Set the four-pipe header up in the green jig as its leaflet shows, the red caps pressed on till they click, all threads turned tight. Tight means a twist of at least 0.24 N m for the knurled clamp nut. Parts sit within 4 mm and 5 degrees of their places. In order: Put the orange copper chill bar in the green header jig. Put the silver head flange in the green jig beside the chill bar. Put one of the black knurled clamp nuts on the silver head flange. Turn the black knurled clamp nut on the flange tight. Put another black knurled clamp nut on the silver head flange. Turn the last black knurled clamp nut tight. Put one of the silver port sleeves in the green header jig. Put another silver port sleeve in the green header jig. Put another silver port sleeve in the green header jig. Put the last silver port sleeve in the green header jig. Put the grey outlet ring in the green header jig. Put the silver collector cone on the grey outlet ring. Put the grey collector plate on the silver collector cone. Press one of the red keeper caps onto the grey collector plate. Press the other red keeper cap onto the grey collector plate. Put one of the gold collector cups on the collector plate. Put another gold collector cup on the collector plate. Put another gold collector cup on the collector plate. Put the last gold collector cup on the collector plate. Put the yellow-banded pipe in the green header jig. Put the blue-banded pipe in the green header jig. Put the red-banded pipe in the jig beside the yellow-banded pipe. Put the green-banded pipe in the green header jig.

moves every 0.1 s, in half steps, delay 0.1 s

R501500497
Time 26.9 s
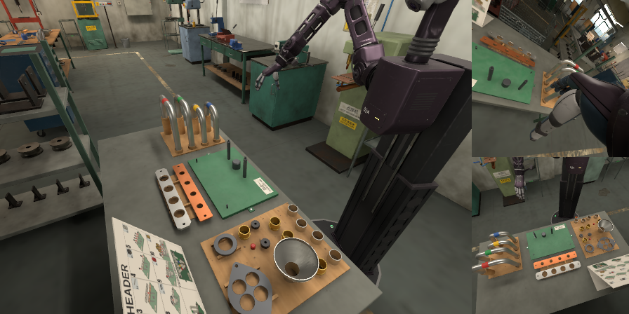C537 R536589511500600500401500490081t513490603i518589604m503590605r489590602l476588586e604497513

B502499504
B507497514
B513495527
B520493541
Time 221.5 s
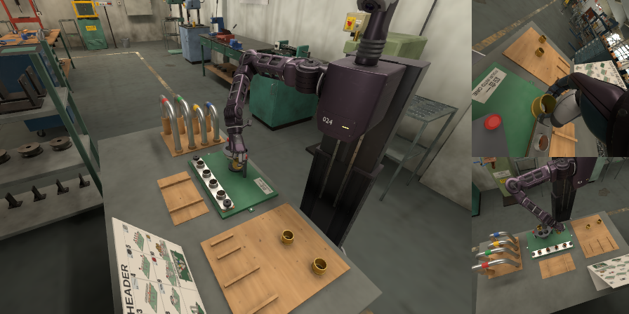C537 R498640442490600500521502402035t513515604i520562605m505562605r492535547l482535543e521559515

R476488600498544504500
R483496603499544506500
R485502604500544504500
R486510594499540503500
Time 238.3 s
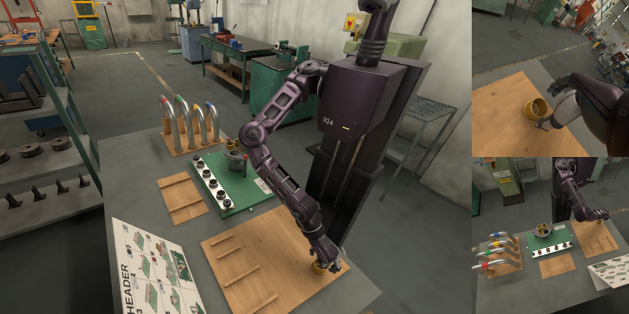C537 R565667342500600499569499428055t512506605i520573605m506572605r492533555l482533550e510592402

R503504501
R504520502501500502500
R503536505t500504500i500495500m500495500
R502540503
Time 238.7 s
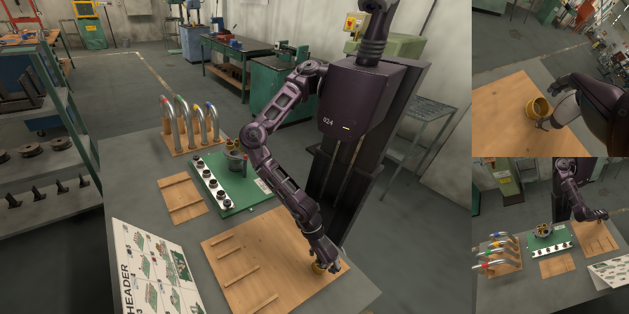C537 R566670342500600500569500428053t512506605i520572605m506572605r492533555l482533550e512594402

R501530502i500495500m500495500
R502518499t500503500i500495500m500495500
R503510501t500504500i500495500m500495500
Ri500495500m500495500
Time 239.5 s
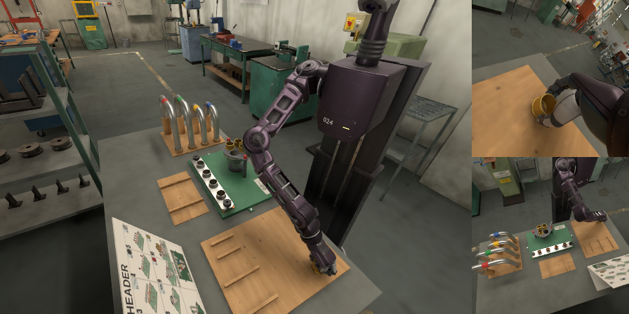C537 R566675343500600500569500428039t512513605i520563606m506565605r492533555l482533550e513596402

Rt501510498i499495499m499493499r500500498l501500498
Rt501512498i499494499m500494499
Rt501510499i499495499m500496499r500500497l501500498
Rt500508499m500496499l500500498
R500496500r500500498l500500498
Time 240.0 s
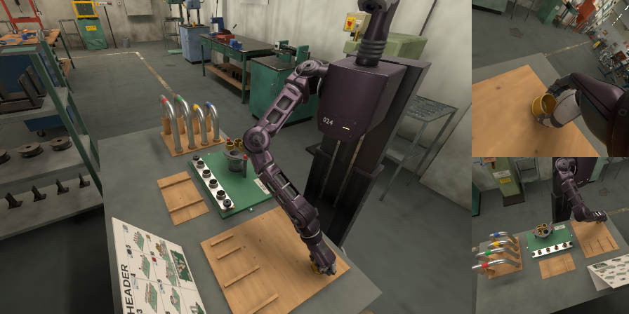C537 R566675343500600500569500428036t513514604i520562605m505562605r492533553l483533548e513596402

R500482500r500500498l500500498
R499464503502502499500r500500498l500500498e482476502
R487446520501506502500
R472438541501510502500t500509499i500495499r500500498l500501498
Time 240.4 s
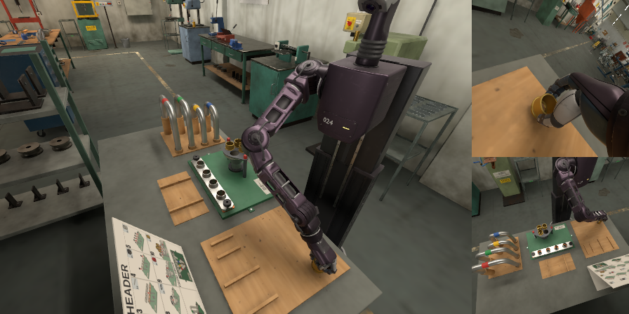C537 R566671343500600500569500427036t512514604i520562605m505562605r492533550l482533546e510593404

R454438562499512503500t500511498i500494499m500495499
R442448577500512500500t501512498i499493499m500494499r500501498l500501498
R432458583500512500500
R429466585501510502500t501512498l500501499
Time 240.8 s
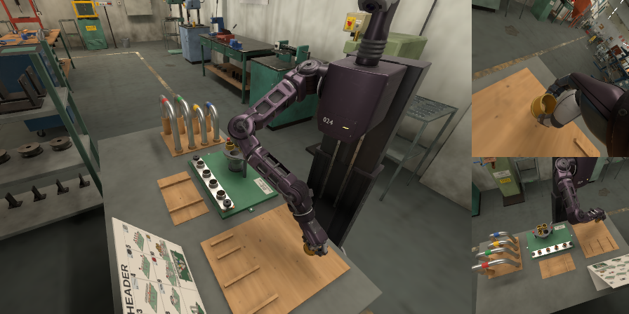C537 R556660355499600500563501422035t512514604i520562605m505562605r492534548l482534544e497589420

R429474585501510502500r499501499
R428476588501510502500
R428476588501512502500e466456607
R429474585501512502500
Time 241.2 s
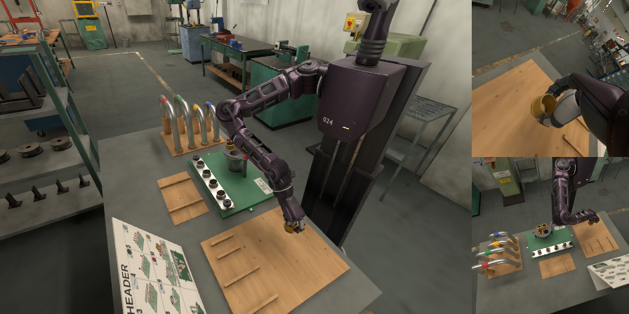C537 R541654372498600500557501418035t512514604i520562605m505562605r491535547l482535543e489582441

R427472584501512502500
R427470584501512502500
R430468584501514502500
R430466584501516502500
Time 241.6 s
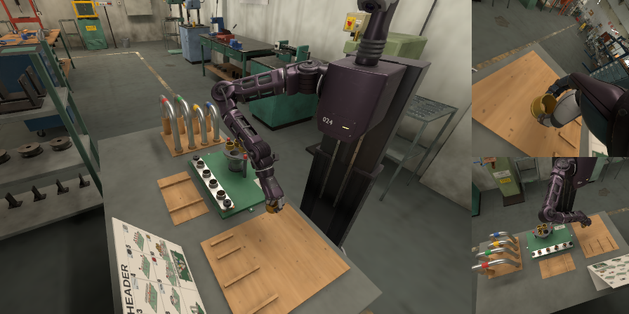C537 R527649389497600500550501413035t512514604i520562605m505562605r491535547l482535543e487572462

R435464584499516503500
R436462586499518503500
R441462590499520503500e555470624
R443466593502524503500e569482624
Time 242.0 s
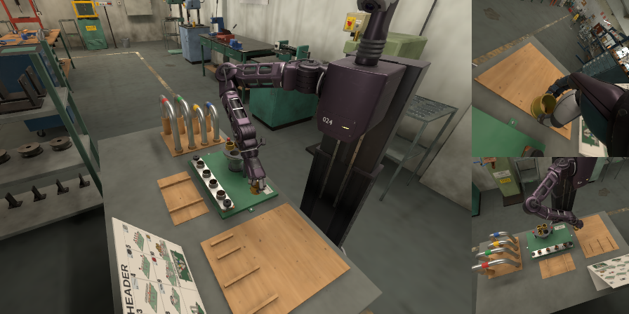C537 R513642406495600499539501408035t512514604i520562605m505562605r491535547l482535543e494563485

R449472596500526504500
R454476600500530504500
R465484605500534504500
R474492609500536504500
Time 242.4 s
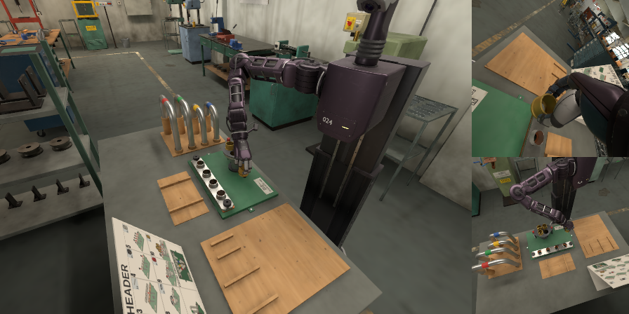C537 R503636425493600500521502402035t512514604i520562605m505562605r491535547l482535543e511561507

R481502612500538504500
R486508608499540506500
R487514607500542507500e604488548
R490518604502540506500e593490538
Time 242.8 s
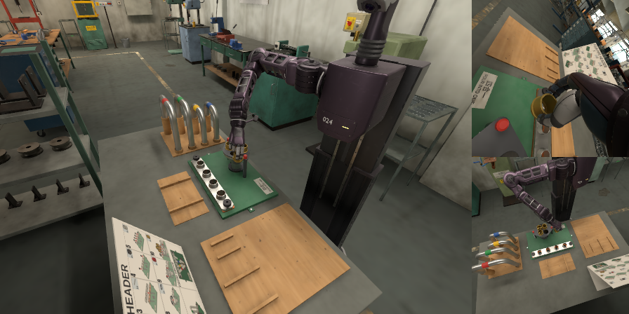C537 R499637447490599501495501400035t512514604i520562605m505562605r491535547l482535543e532558520

R488522593500534504500e571492526
R488522579500528504500
R490514549499518503500
R496506519501508502500
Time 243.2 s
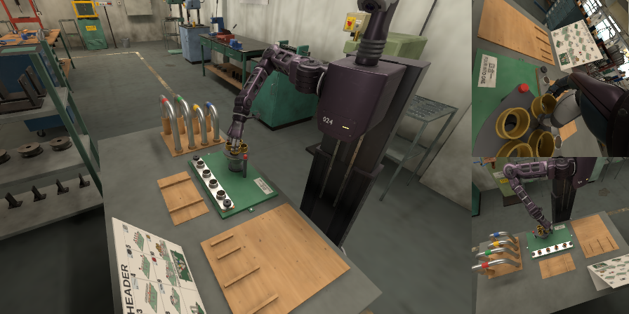C537 R497641465487599504474500404035t512514604i520562605m505562605r491535547l482535543e543557524

hold
hold
hold
hold
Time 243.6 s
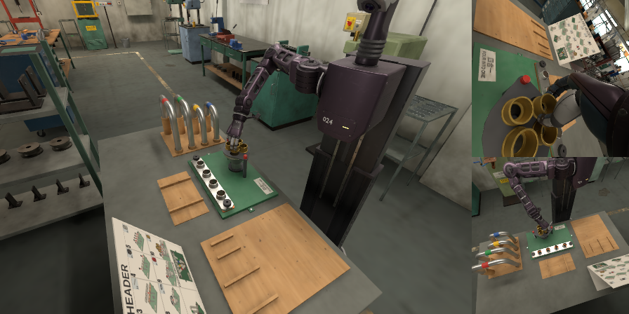C537 R496641466487599504472500404035t512514604i520562605m505562605r491535547l482535543e543557524

R499506491499500503500
R498512489499500506500
R498512489499500506500
R500510493
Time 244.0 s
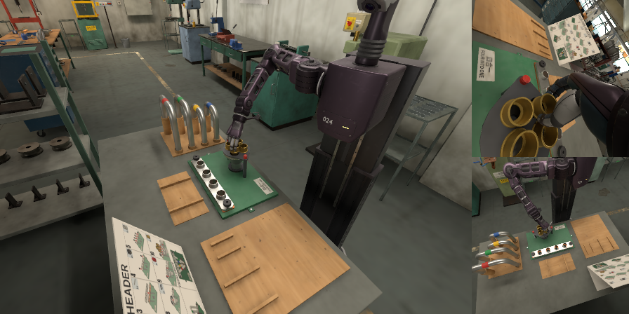C537 R496643465484599503472499404035t512514604i520562605m505562605r491535547l482535543e542558524

R504506495498500497500
R504504495497500492500
R501504497496500486500
R496506498495500482500t500512498m501494498r500501500
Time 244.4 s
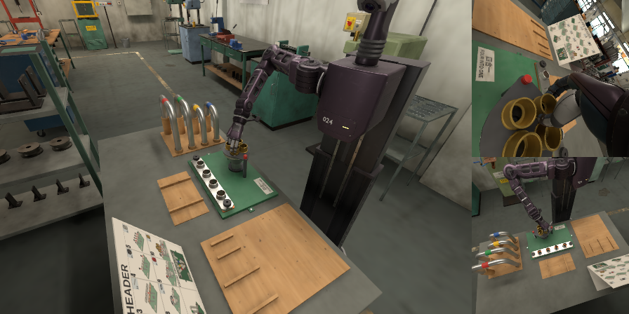C537 R496644465487599502472498404035t512514604i520562605m505562605r491535547l482535543e540557523

R494508499495500484500
R494508499495500489500
hold
hold
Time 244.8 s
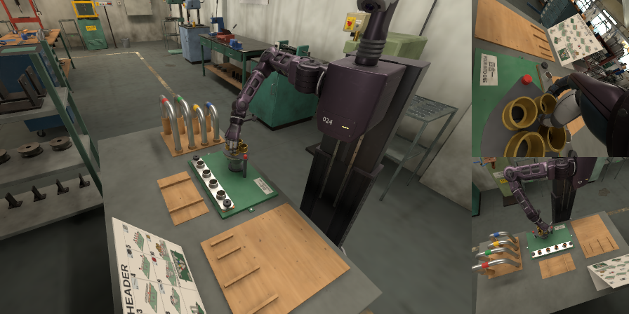C537 R496646465497600499472498404035t512514604i520562605m506562605r492536547l482535543e539561523

hold
R500502496t500509499i499495499m500495499
R501504497t500503500i500498500m500498500
Rt500499500i500501500m500501500
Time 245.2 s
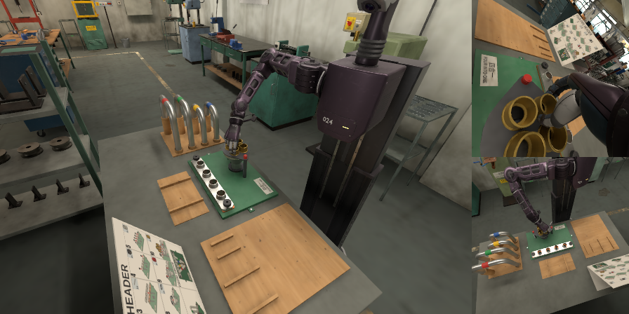C537 R496646465497600498472498404037t512513604i520562605m506562605r492536547l482535543e539561523

R501498497t500497500i500504500m500503500
R501476497t500495500i500505500m500505500
R502450499t501494500i500508500m500508500r500500501l500498502
R503424498t501497500i500506500m500506500r500499505l501498503
R503416498i500503500r500500504l500499505
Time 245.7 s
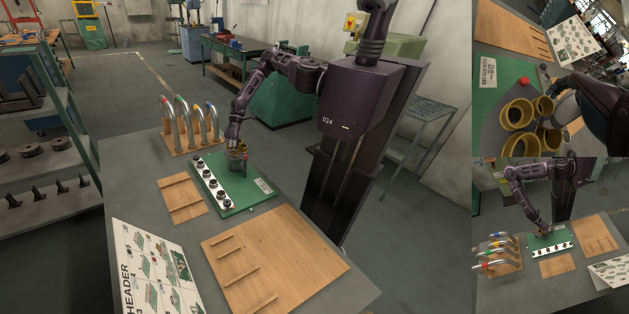C537 R496640465497600499472498404049t512508605i520569605m506569605r492535548l482534544e543557524

R501438497t500501500r500499503l500499503
Rt500501500m499500500r500500502
Rl500500501
Rr500500502l501500501
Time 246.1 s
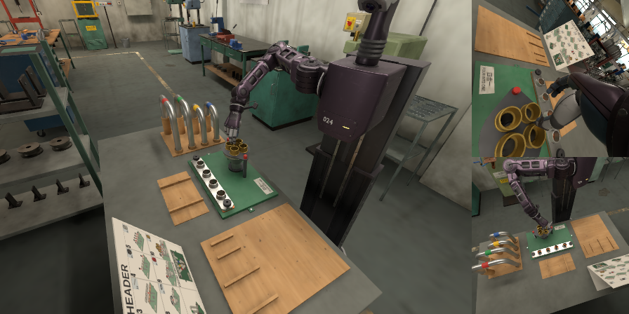C537 R496630465497600499472498404050t512508604i520570605m505571605r492535552l482533548e546554525

Rl501500501
R502496496r500500502l500500501
R502486496l500500501e503492501
R501474497l500500501e500480500
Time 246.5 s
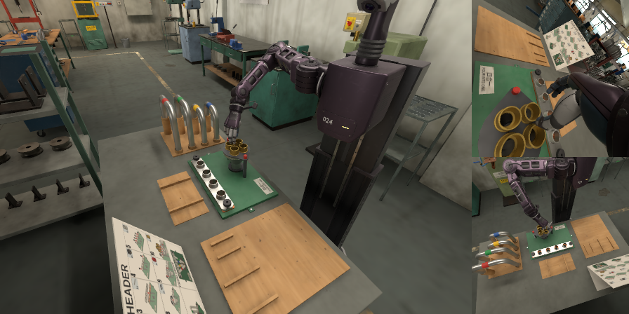C537 R496630465497600499472498404050t512508604i520570605m505571605r492535554l482533549e547554525

R500462496r500499501e497466499
R501450497e497452499
R501440497e500448500
R501434497e504446500
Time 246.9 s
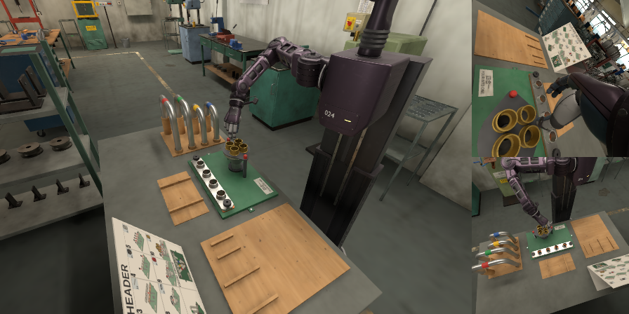C537 R496622465497600499472498404050t512508604i520570605m505571605r492534556l482533550e547545525

R501448497e503456501
R501452497e500458500
R501454497e497456499
R500448496e497450499
